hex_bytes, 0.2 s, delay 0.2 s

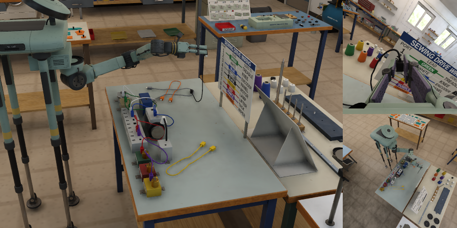R 172 714 1979, 96 15 24, 28 -54 -79, 18. Base. Camera 1060, 1 49 87, 100 -1 0

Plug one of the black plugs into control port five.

74F7AC8187F681685EEE9800800800
